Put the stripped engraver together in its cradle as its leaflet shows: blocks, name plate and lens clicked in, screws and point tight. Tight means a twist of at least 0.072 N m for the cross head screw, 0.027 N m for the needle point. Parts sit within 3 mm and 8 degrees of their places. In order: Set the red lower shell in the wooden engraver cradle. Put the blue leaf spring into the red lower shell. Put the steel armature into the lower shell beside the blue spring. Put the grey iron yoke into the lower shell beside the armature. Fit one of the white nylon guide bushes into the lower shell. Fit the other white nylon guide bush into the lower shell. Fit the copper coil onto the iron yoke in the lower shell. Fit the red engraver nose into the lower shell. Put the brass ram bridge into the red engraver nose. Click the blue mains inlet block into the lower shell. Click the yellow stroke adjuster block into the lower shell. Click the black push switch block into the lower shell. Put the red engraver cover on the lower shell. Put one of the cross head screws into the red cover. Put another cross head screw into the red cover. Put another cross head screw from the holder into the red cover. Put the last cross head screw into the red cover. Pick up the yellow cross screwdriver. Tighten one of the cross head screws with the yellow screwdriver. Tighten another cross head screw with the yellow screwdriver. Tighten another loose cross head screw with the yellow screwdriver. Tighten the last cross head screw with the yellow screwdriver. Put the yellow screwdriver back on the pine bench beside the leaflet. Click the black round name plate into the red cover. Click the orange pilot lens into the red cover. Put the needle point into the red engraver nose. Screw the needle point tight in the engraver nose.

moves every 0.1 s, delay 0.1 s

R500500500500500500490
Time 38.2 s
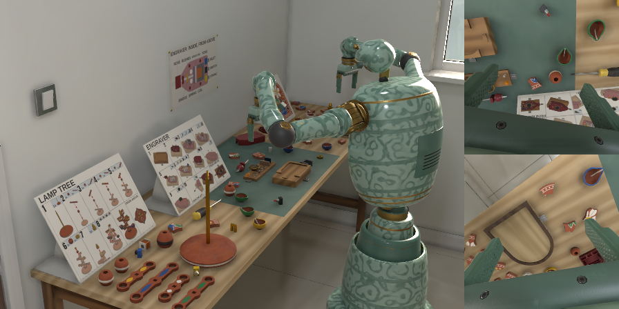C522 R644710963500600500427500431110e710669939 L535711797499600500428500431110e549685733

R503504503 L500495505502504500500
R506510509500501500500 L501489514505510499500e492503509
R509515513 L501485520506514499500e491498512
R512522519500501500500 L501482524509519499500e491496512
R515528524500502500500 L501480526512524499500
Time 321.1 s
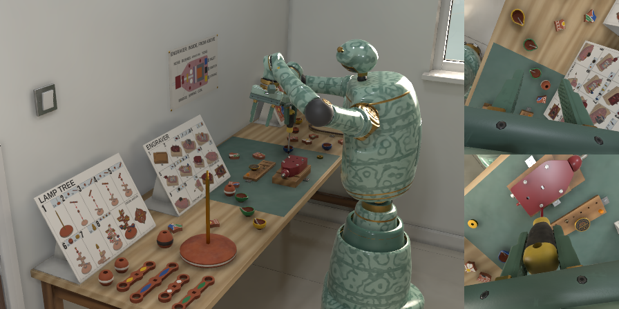C522 R567718860500600500426500433031e580692925 L531685763476596487404479520048e577658712

hold
hold
R501501500
R502505500
R502508500
R501508500
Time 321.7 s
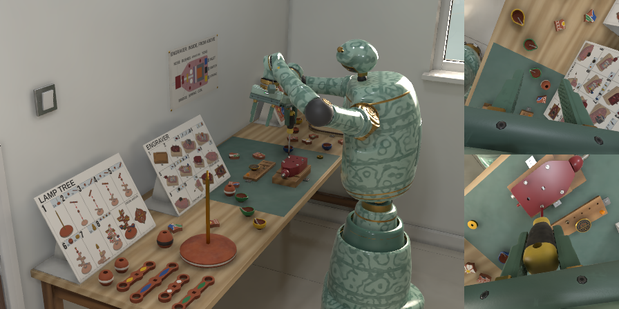C522 R567719860500600500426500433031e580693925 L531685763476596487404479520048e577658712

R500507500500502500500
R500505500500507500500
R500504500500521500500
R500504500499539500500
R500503500499551500500
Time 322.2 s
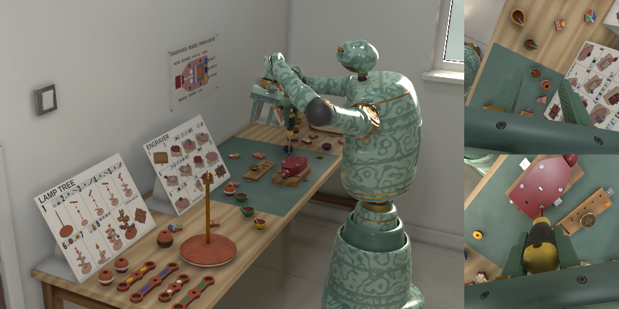C522 R567721860499600499408499460031e581692926 L531685763476596487404479520048e577658712

R500503499500555500500
R500503499500556500500
R501503500500556501500
R501503500499556501500
R500503501499556500500
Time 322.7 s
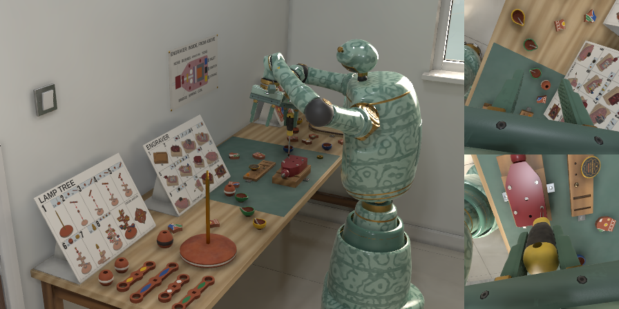C522 R567721860497600499419498558031e583679930 L531685763476596487404479520048e577658712

R500502500499557500500
R500502500500557500500
R501503500500556500500
R501503500499556500500
R501503500499556500500
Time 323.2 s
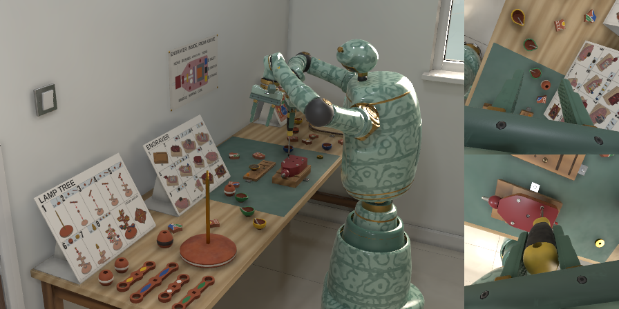C522 R567721860496600501499499600031e585668929 L531685763476596487404479520048e577658712

R501503500499556500500
R501503500499556500500
R501503500499556500500
R501503500499556500500
R501503500499556500500
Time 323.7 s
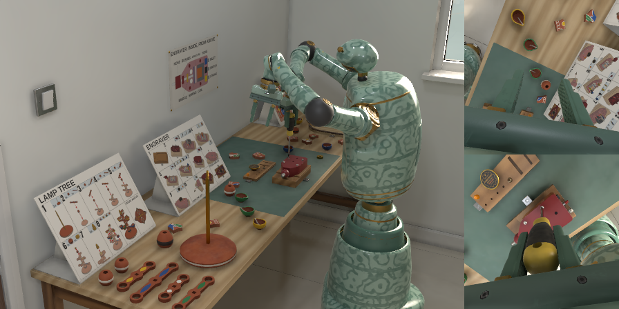C522 R567721860497600503586501551031e589655927 L531685763476596487404479520048e577658712

R501503500499556501500
R501503500499556501500
R500503499499556501500
R500504499499556500500
R500503500499557501500
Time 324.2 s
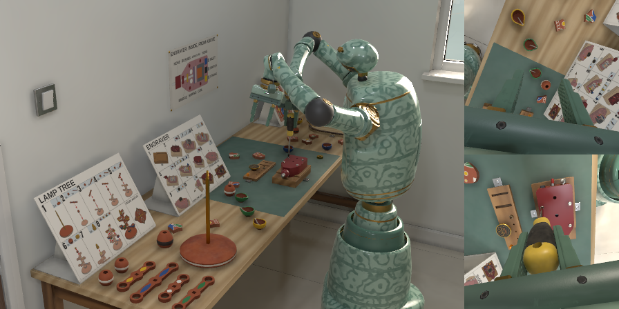C522 R568721860499600503587502451031e593642921 L531685763476596487404479520048e577658712

R501503500499557501500
R501503500499556501500
R500503499500556501500
R500503499500556501500
R501503500499556501500
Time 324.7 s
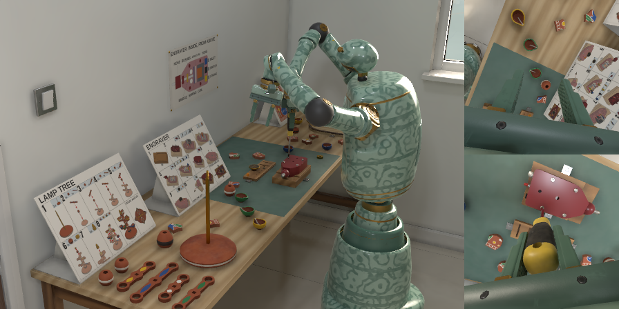C522 R568721859501600502501502400031e599631913 L531685763476596487404479520048e577658712

R501503500499557501500
R500503500499557501500
R500503500500544501500
R500503500500521500500
hold
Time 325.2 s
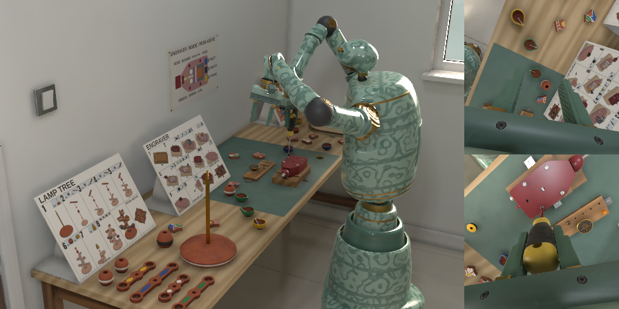C522 R568721859500600499422499438031e606622901 L531685763476596487404479520048e577658712

R500503501500501500500
hold
R501503500
R500500501500498500500
R500494501500494499500e498503510
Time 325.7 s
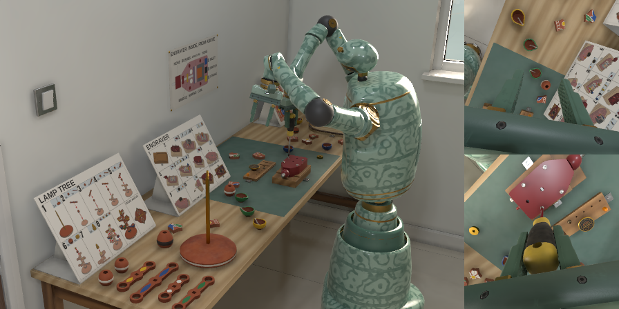C522 R568721859500600499422499438031e606622902 L531685763476596487404479520048e577658712

R500492501500481498500e490514527
R501494500500462499500e477533543
R500498500500449499500e470548548
R499500501500445500500
R499500501500445500500
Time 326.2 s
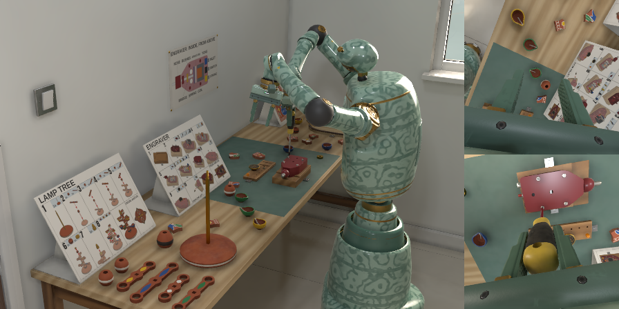C522 R567719860502600500482501402031e596638920 L531686763476596487404479520048e577658712

R501499500500445499500
R501500500500445499500
R500500500500445500500
R500500500501445500500
R501500500501445500500
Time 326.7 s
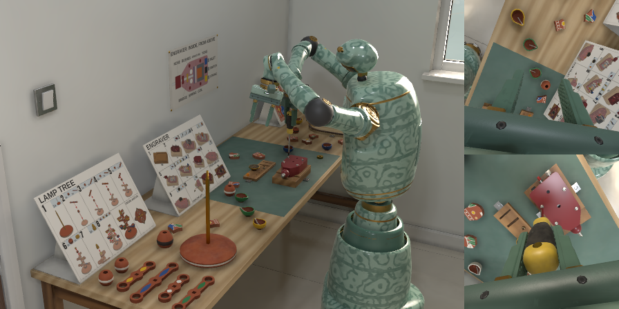C522 R567719860501600502569501428031e591649925 L531685763476596487404479520048e577658712

R501500500501445500500
R500500500500445500500
R500500500500445499500
R500500500501444500500
R500499500501444500500
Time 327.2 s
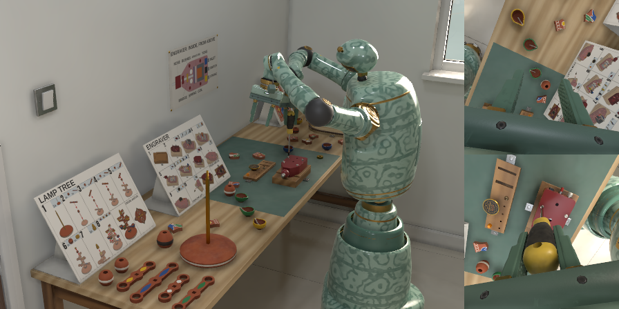C522 R567719860498600503594501533031e586663928 L531685763476596487404479520048e577658712

R500499500500445500500
R501500500500445500500
R501500500500444500500
R501500499501445500500
R500500499501445500500
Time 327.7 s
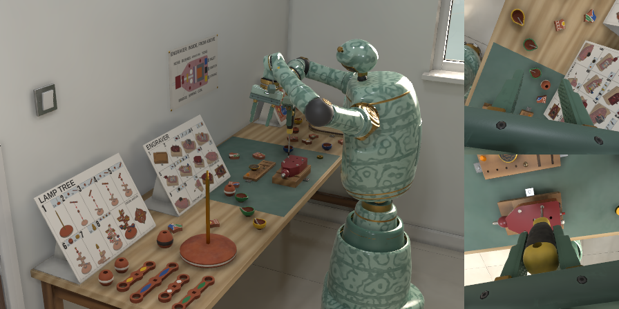C522 R567719860496600501528500596031e584674929 L531685763476596487404479520048e577658712

R500499499500445500500e496528498
R501499500500445500500
R501500500500445500500e498518497
R501500500501444500500e499507499
R501500500501444500500e500501500
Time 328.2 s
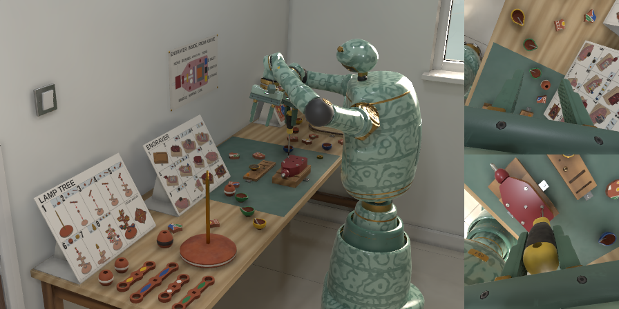C522 R567719860497600498424499565031e582687928 L531685763476596487404479520048e577658712

R501500500500445500500e501500501
R501499500500445500500e500504499
R501499500500445500500e499505498
R501499500500445499500
R501500500501444500500
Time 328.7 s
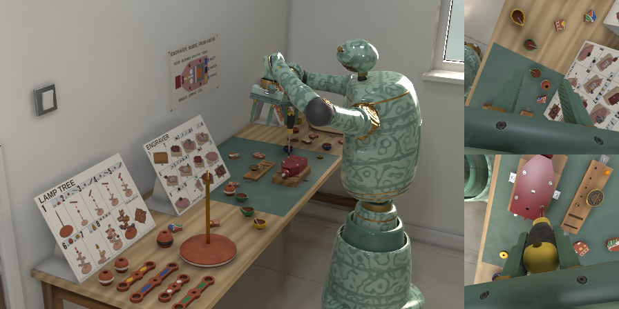C522 R567719860500600498403499477031e582688928 L531685763476596487404479520048e577658712

R500500500500457500500
R500500500500479500500
R501499500
hold
hold
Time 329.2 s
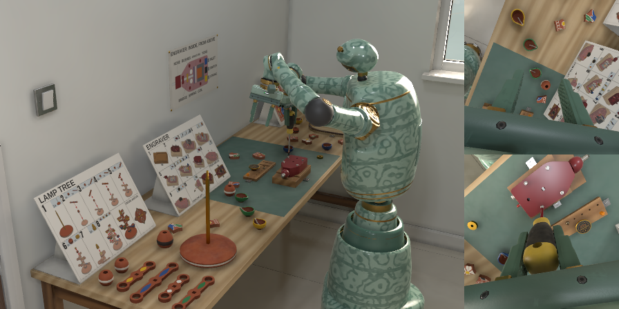C522 R567719860501600498426500433031e581693926 L531685763476596487404479520048e577658712

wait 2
R500501500
R500504500
R501506500
R501507500500501500500
R501506500500505500500
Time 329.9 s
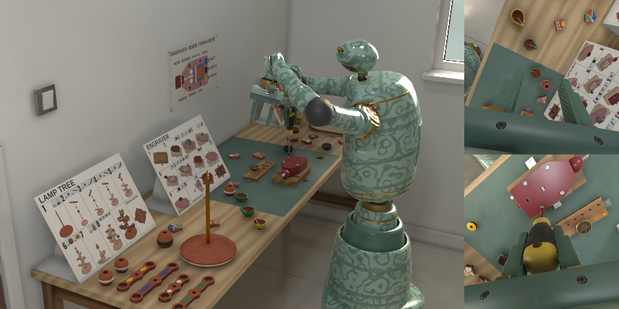C522 R567721860501600498426500433031e581694926 L531685763476596487404479520048e577658712

R501505500500512500500
R500505500500529500500
R500504500500546499500
R500503500500555499500
R500503500500556500500
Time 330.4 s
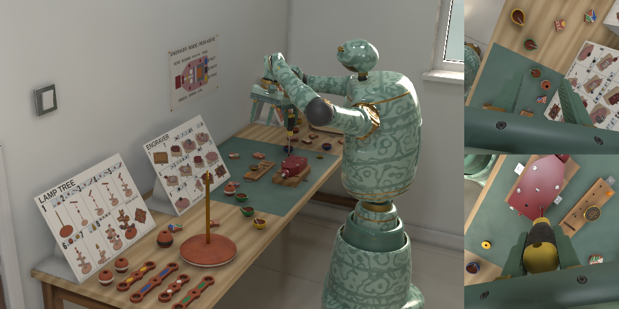C522 R567721860500600497402499479031e582688928 L531685763476596487404479520048e577658712

R500503500500556500500
R500503501500556500500
R500503501500556500500
R500503501500557500500
R500503501500557499500
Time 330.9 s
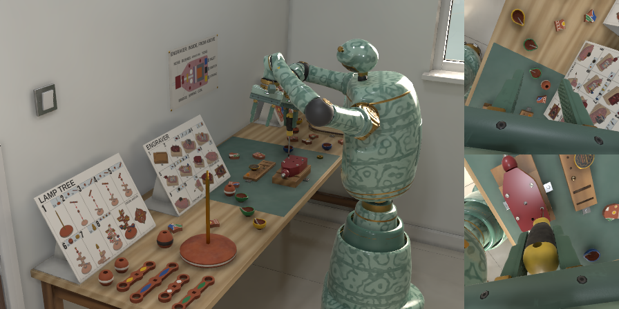C522 R567721860496600498433499574031e585675931 L531685763476596487404479520048e577658712

R501503501500556499500
R501503500500556500500
R501503500500556500500
R500504500500556499500
R500504501500556499500
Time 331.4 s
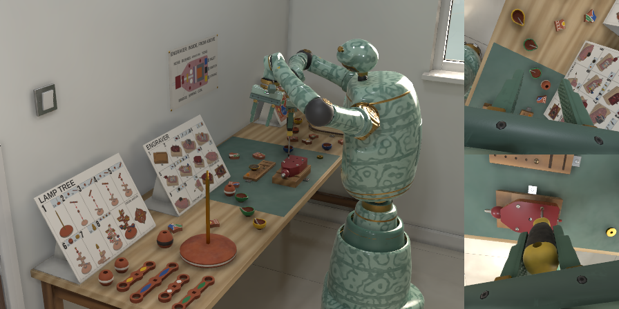C522 R567721860495600501530500595031e587661929 L531685763476596487404479520048e577658712

R501503501500556500500
R502503500500556500500
R501503500500557500500
R501504500499557500500
R501504500499556500500
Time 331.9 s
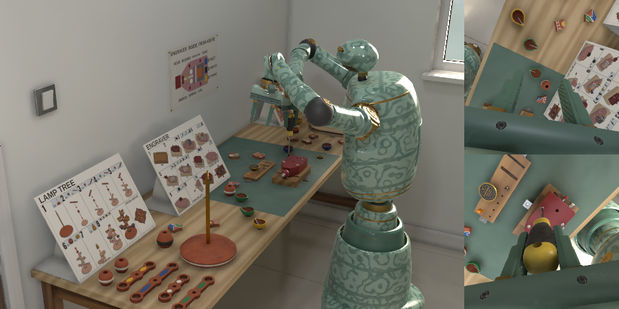C522 R567721860498600504598501521031e591648924 L531685763476596487404479520048e577658712

R501503500500556501500
R501503500500556500500
R500504500500557500500
R500504500500557501500
R501503500500556501500
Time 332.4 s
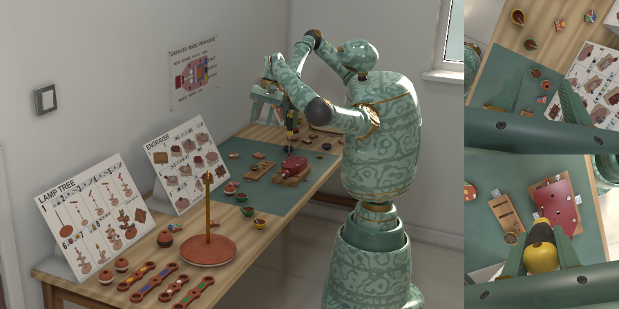C522 R567721860502600503567501426031e595637917 L531685763476596487404479520048e577658712

R501503500500556501500
R500503500500556501500
R500504500500556501500
R500503500500556501500
R500503500500557501500
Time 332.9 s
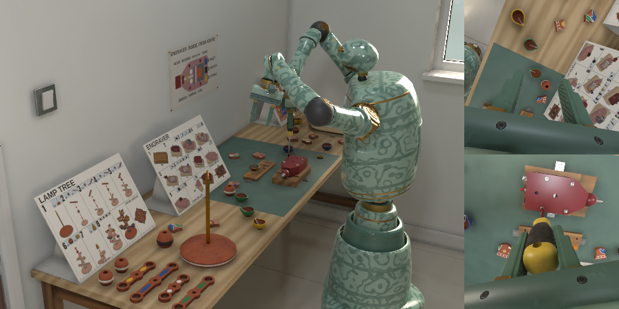C522 R568721860502600500481500402031e601628910 L531685763476596487404479520048e577658712

R500503500500553501500
R500503500501533500500
R500503501501512500500
hold
hold
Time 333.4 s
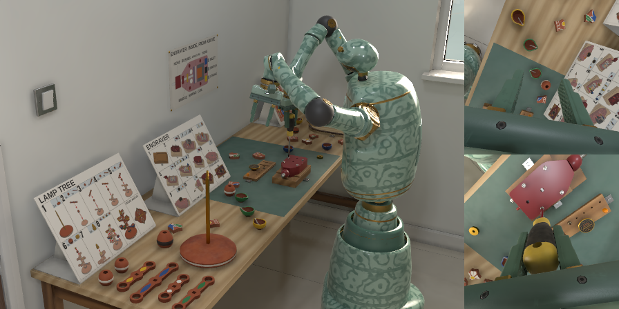C522 R568721859501600498421500439031e606622902 L531685763476596487404479520048e577658712

R500497501500497500500
R500492501500490499500e496507516
R501493501500471499500e484524535
R501497500500454499500e472542547
R500499501500447499500e471548541
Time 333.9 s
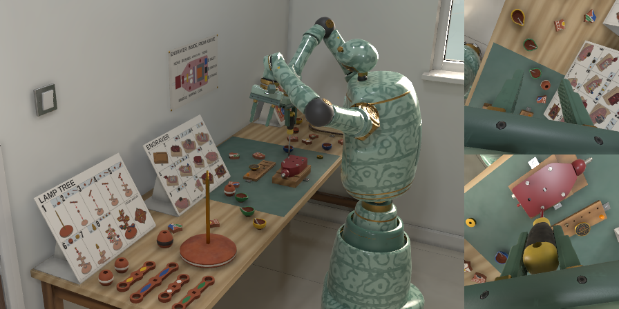C522 R568719860502600499444500417031e599632915 L531685763476596487404479520048e577658712

R499499501500445500500
R500500500500444500500
R501500500500445500500
R500500500500445499500
R500500500500445499500
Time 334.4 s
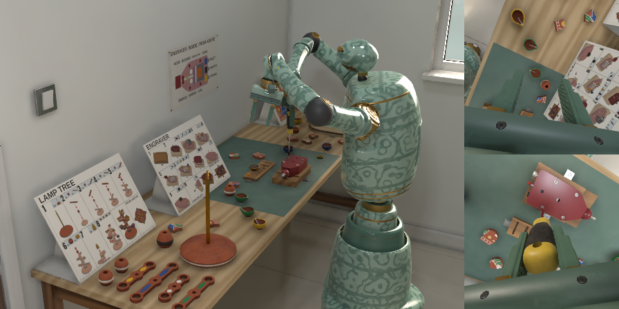C522 R567719860502600502543501410031e591648924 L531685763476596487404479520048e577658712

R500500500500445500500
R500500500500445500500
R500500500501445500500
R500500500501444500500
R501499500500444500500
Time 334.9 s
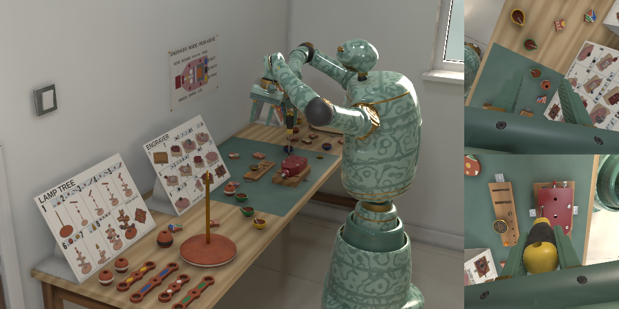C522 R567719860499600504600501492031e586660927 L531685763476596487404479520048e577658712

R501499500500445500500
R500500500500445500500
R500500499500445500500
R500500499500445500500
R500500500500445500500
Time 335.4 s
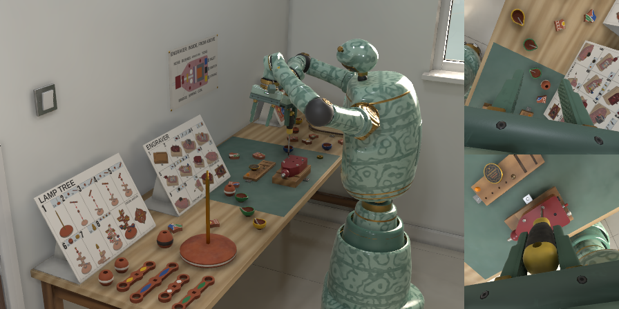C522 R567719860496600502557500582031e584673929 L531685763476596487404479520048e577658712

R501500500500445500500
R501500499500445500500
R501499499500445500500e496526496
R500499500501444500500
R500500500501444500500e499512499
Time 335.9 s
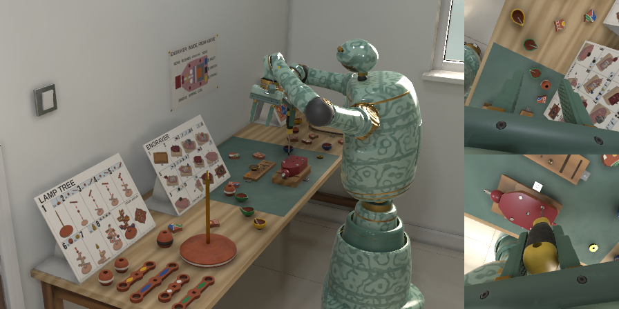C522 R567719860496600499458500591031e582686928 L531685763476596487404479520048e577658712

R501500499500445500500e500502500
R502499500500445500500e501500502
R501499500500444500500e500502500
R501499500500444500500
R501500500500445500500
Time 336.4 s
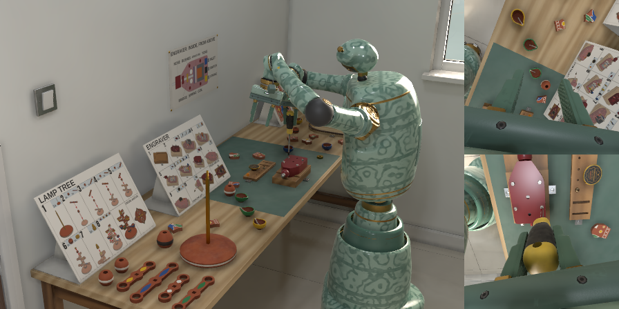C522 R567719860498600497402499519031e582687928 L531685763476596487404479520048e577658712

R501500500500445499500
R501500500500448499500
R501499500500468500500
R501499500500489501500
hold
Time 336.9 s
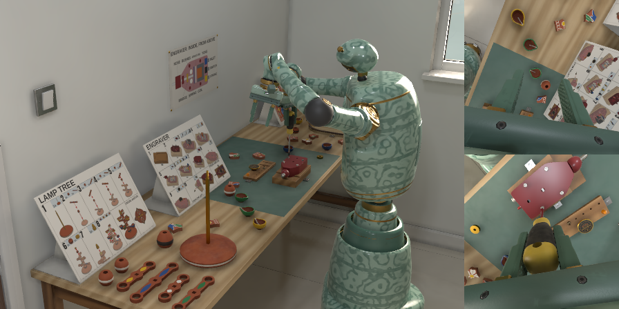C522 R567719860502600497424500435031e581695925 L531685763476596487404479520048e577658712

R500500500500500500500
hold
hold
R501501501
R501503501
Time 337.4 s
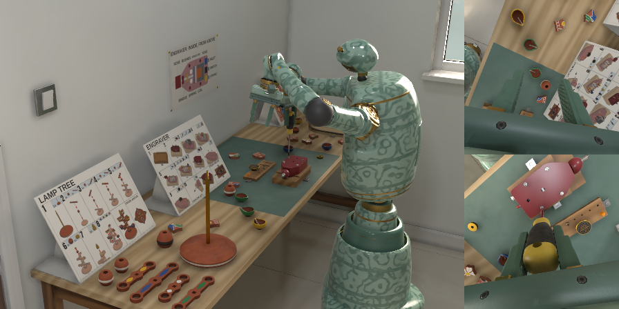C522 R567719860502600498425500433031e581695925 L531685763476596487404479520048e577658712

R501506500
R501507500
R501506500500505500500
R501505500500513500500
R500504500501530500500
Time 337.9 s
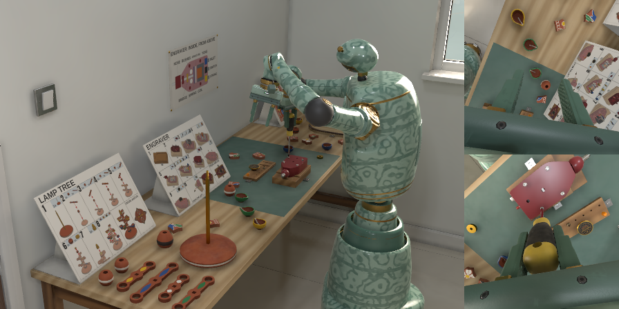C522 R567721860501600497423499436031e581697925 L531685763476596487404479520048e577658712

R500504500500546499500
R500503500500554499500
R500503500501556500500
R500504500501556499500
R500503501501556499500
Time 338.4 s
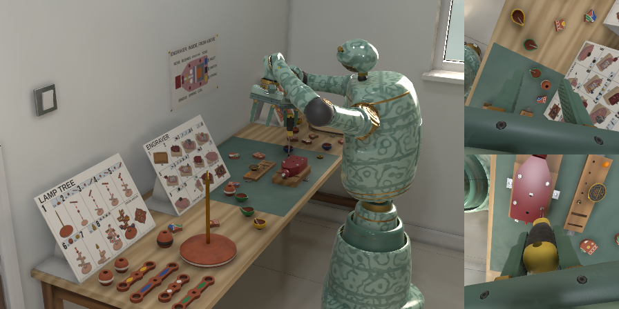C522 R567721860498600496401499511031e582688929 L531685763476596487404479520048e577658712

R500503501501557499500
R500504501501556499500
R501504501501556499500
R501503501501556500500
R501503501500556499500
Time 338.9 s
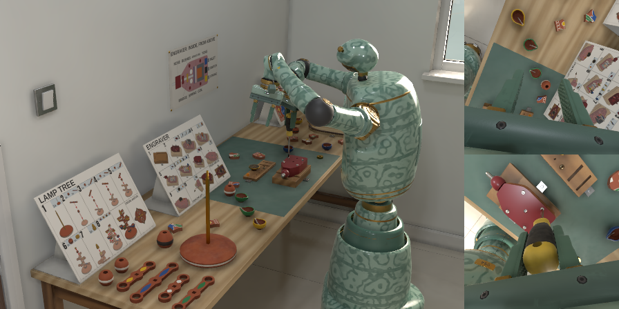C522 R566721860495600498459500591031e585674931 L531685763476596487404479520048e577658712

R501504501500556499500
R501504500500557499500
R501504500500557499500
R501503500500556500500
R501503500500556500500
